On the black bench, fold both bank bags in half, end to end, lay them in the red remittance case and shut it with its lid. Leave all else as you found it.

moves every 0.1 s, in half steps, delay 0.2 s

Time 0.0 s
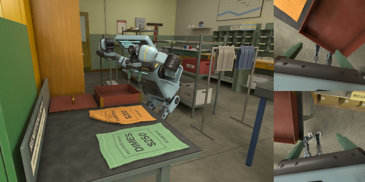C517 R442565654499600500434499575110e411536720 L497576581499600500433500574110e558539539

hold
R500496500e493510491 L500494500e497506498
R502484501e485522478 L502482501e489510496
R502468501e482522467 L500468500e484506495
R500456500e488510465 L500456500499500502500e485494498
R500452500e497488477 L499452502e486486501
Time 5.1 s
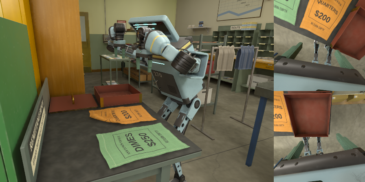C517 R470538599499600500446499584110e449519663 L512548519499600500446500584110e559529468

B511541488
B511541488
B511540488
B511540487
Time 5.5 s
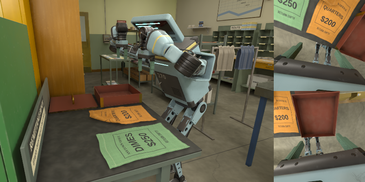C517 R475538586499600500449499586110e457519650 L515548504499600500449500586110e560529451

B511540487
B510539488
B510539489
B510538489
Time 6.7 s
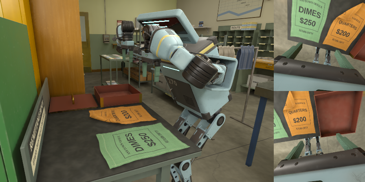C517 R487538548499600500459499591110e476519615 L518548463499600500458500591110e557529405

B507527492
B506526493
B506524493
B506523493
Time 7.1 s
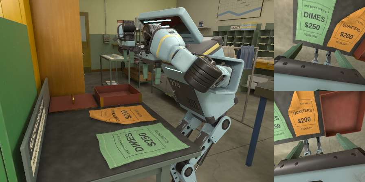C517 R489538538499600501461499592110e480519605 L518548452499600500461500592110e556529394

B506521493
B505519494
B504517495
B504515496
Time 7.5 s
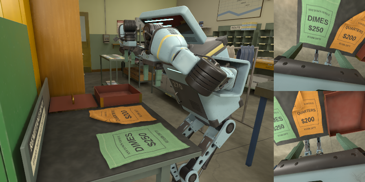C517 R491538531499600501463499593110e483519598 L518548444499600500463500593110e555529385

B504513496
B503511496
B502509497
B502507498
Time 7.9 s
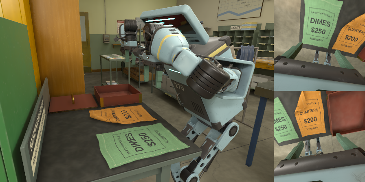C517 R492538526499600501464499593110e484519594 L518548439499600500464500593110e554529381

B501505499
B501503499
hold
hold
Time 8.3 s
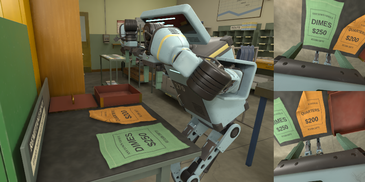C517 R492538523499600501465499594110e485519592 L517548436499600500464500593110e553529378

hold
hold
hold
R493520500500514500460e505500512 L490516513500514500460e496498507
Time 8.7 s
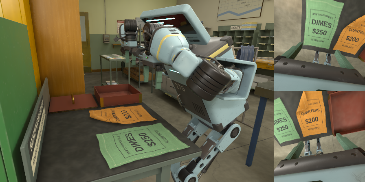C517 R492538524499600501465499594110e485519592 L517548436499600500464500593110e553529378

R485542503500530500460e512496523 L481534528500530500460e487494511
R476560502500544500460e517494531 L470550543500544500461e481486517
R473572503500552500466e512506528 L464560550500554500500e477480524
R470578503500556500500e504522521 L461566551500556500500e472480528
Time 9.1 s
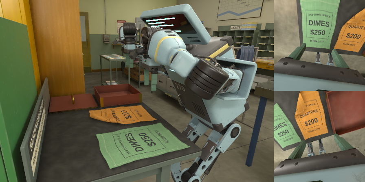C517 R490544524499600501479499598089e486518594 L515553440499600500479500598080e552528379

R470580503500558500500 L462566552502558501500e463502536
R468582502500560500500 L461568554502558501500e454528538
R468580502499558502500e500518507 L461568554500558500500e451538543
R470578503499556502500e498532511 L461566554500558500500e455538545
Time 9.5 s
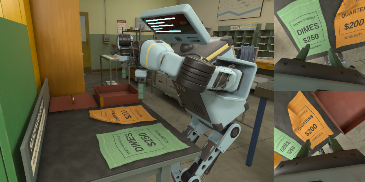C517 R483563524500600501527499596062e487524599 L505569453500600500526500596063e543528387

R472580504500558500500 L461566554502558501500e458538547
R469582505500558500500 L460566556502558501500
R468578502499558502500 L461564554501558503500
R470580503499558502500 L461566554499560502500
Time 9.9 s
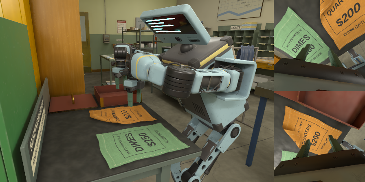C517 R477578525500600501561499579062e487529601 L498582463500600500560500580063e536534395

R472574504500554500500 L464562550500556500500
R476564505500546500500 L469554545500548500500
R483550502500536500500 L476542533502536501500
R491526499499520502500 L487522518502520501500
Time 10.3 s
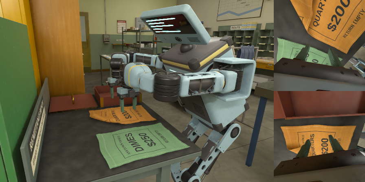C517 R470596525500600500590499544062e486538601 L489597476501600500590500544063e527544409

hold
R500500500 L500500500
R500500500500500500500
R499506502 L498504499
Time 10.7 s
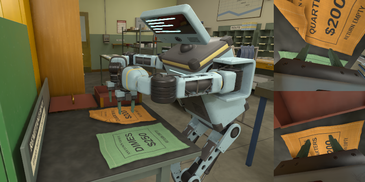C517 R469600525500600500593500536062e486539601 L487599478500600500593500536063e526546412

R500530504 L496528502
R500556507500502500500 L493554505499502502500
R499564509 L489564507
R499556509500502500500 L489556507500502500500
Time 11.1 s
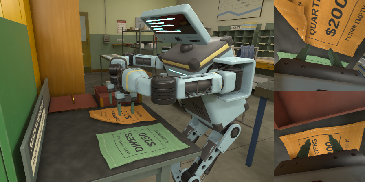C517 R469604526500600500593500536062e486541601 L486604478500600500593500536063e526547412

R500542507 L495540504500502500500
R501530503 L499528502
R500518500 L500516500
R500516500 L500512500
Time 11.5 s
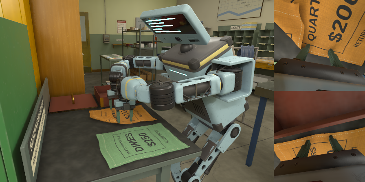C517 R469615527500600500594500535062e486546601 L485614479500600500594500535063e526554415

R500514500
R500510500
L500512500500500500497
L500512500500500500509
L500512500500500500490
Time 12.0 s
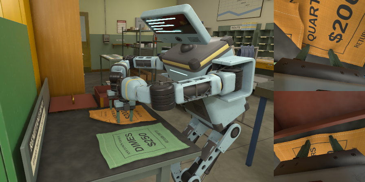C517 R469615527500600500594500535062e486546601 L485615479499600500594501535063e526554415

hold
L498512499500500500503
hold
hold
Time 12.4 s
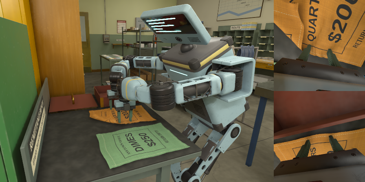C517 R469615527500600500594500535062e486546601 L485615479499600500594501534053e526554415

hold
R500510500500500500490 L502510501500500500490
R500510500501502498490 L502510501501502498490
R500508500501504498490 L501510498501502498490
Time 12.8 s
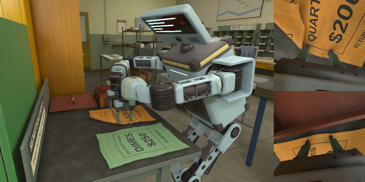C517 R469615527500600500594500535062e486546601 L484615479499600500594501535061e526554415

L501508498500502500500
R500508500498504499500 L502508501500504500490
R500508500500504500490 L500508500501504498490
R502508501501504498490 L498510499501504498490
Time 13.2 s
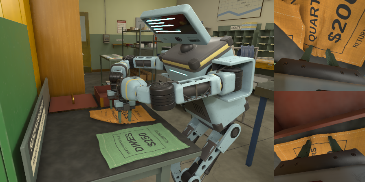C517 R469615527500600500595500533052e486546601 L485614479499600500595501532038e526554415

R500510500501504498490 L499508497500502500490
R500510500500504500490 L501508498500502500490
R500508500500504500490 L501510498499504497490
R502508501499504497490 L500510500499504497490
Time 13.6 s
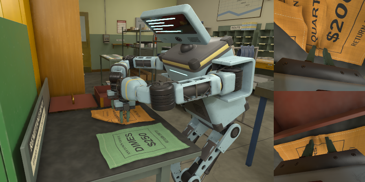C517 R469615527499600500595500530033e486546601 L484614479499600500595501530019e526554415

R499508502498504499490 L503508499501502498492
R499508502500502500490 L504508500501502498495
R501508503501500498491
R502508501501500498493
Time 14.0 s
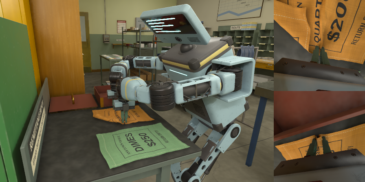C517 R469615527500600500596500528014e486546601 L484614479499600500596501529003e526554415

R501508503500500500495
hold
hold
R510486503 L516486505
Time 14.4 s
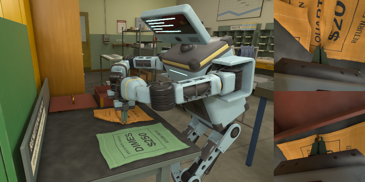C517 R469615527500600500596500528003e486546601 L484614479499600500596501528003e526554415

R518460506501498498500 L525460508
R525430508 L532430509500496500500
R533412508500496500500 L536414510
R536406510500496500500e511458516 L540406512500496500500e500448493
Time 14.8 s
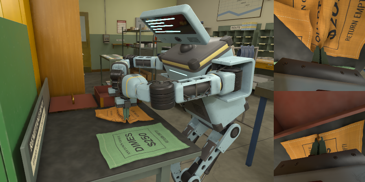C517 R472607528500600500596500529003e487544603 L488607481500600500596500529003e526551413

R536406510501496498500 L540406512499496497500e499444497
R534406509501496498500 L539408513499496497500
R534406509501496498500 L539408513501496498500
R534408509498496499500 L539410513500496500500
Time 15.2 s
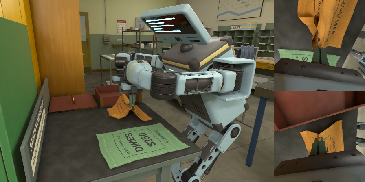C517 R480586530500600500595500532003e490535607 L497586483500600500595500532003e526540412

R533414508498496499500 L536416510498496499500e502448508
R526432506501496498500e503480502 L530432508e506442506
R519452504e504474498 L519450507501498498500e508446502
R508476502 L510476503e506468501
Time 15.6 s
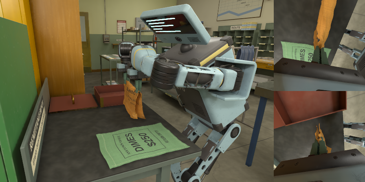C517 R487568532500600500594500535003e491529608 L505568486500600500594500534003e527528413

Le503488499
R500502500
hold
hold
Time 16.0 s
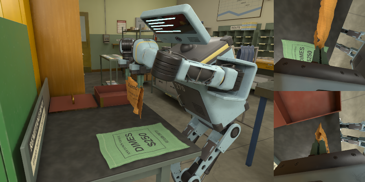C517 R488565533501600500594499535003e492526608 L506565486501600500594499535003e528524413

hold
hold
hold
hold
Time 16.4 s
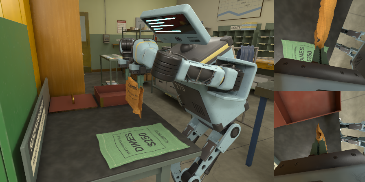C517 R488565533501600500594499535003e492526608 L506565486501600500594499535003e528524413

hold
hold
hold
hold
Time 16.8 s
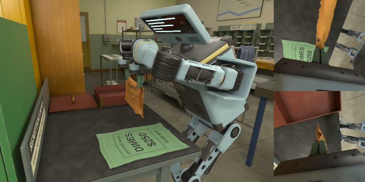C517 R488565532501600500594499535003e492526608 L506565486501600500594499535003e528524413

R492522498 L485522494499500502500
R483546493 L470544487
R468562488 L456560484500498500500
R458568485499500502500 L447568480
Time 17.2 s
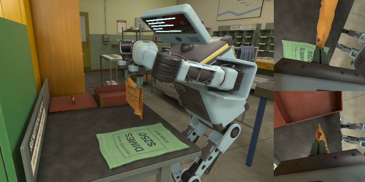C517 R486570532501600500594499535003e491529607 L503570485500600500594500535003e527527413

R448570481 L441570477499500502500
R443570478 L440568476e497530501
R439568478 L440568476
R439568478 L438568475
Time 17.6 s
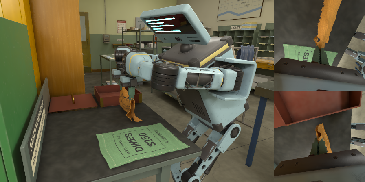C517 R475585528500600500594500535003e488535604 L491585480500600500594500535003e526535412

R439568478 L440568476
R439566478 L439564478
R440562479 L440562479
R445556479e483518465 L445556479
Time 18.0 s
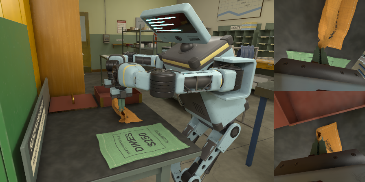C517 R462599522501600500594500535003e484541597 L477599475500600500594500535003e525543415

R452546483 L451544481e492520521
R458532485 L459532483
R461522487 L461520487
R468520488 L466522487
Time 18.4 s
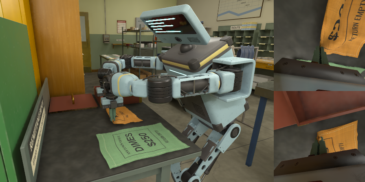C517 R451609518500600499594500535003e481545589 L466609471500600500594500535003e524548420

R479512492 L477512491
hold
hold
hold
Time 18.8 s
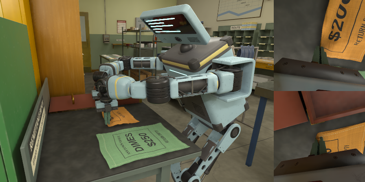C517 R446612517500600499594500535003e480546586 L462612469500600500594500535003e523550423

R500496500502500501537 L500496500500500500537
R500492500 L502494501
R503490499 L503490502
R502486501 L503486502
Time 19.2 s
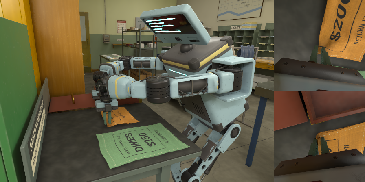C517 R446611517500600500594500535019e480546586 L462611469500600500593500535020e523550423

R502468501 L502468501
R502448497500500500522 L502450497500500500522
R515436479498498499500 L517438480
R532440456 L535440460500498500500e520462438
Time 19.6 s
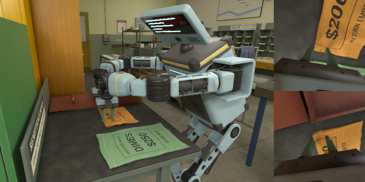C517 R447604517500600500594500535054e480543587 L462604469500600500594500535054e523547422

R547462435500498500500 L552462438e531472416
R558488420502498501500 L564490426501498498500e541492406
R563504416501496498500 L570504420501496498500e549502404
R563504416 L570504420
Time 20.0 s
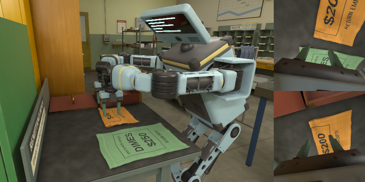C517 R457596504500600500593500537062e478539579 L473596457500600500593500536062e529541405

R565504417500498500500 L570502420499498497500
R563504416500498500500e495492425 L572502421499498497500
R563504416500496500500e498496420 L570504420501496498500
R563502416e503500420 L570506420
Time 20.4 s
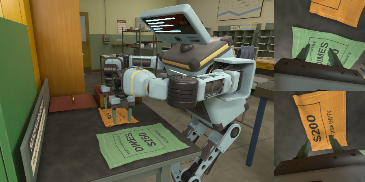C517 R469597489500600500592500538062e476540568 L486596442500600500592500538062e539542390

R563504416500498500500e507504421 L570504420500498500500
R563502416498496499500e512502417 L570502420498498499500
R565506417e516504417 L570504420499496497500
R561504420500498500500 L565502425
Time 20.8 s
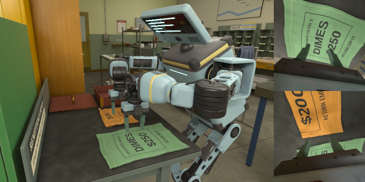C517 R482598471500600501592500540062e476539550 L501597425499600500592501540062e556542375

R551502433500498500500 L556502436500498500500
R539502449 L543502451
R521502473 L522502474
hold
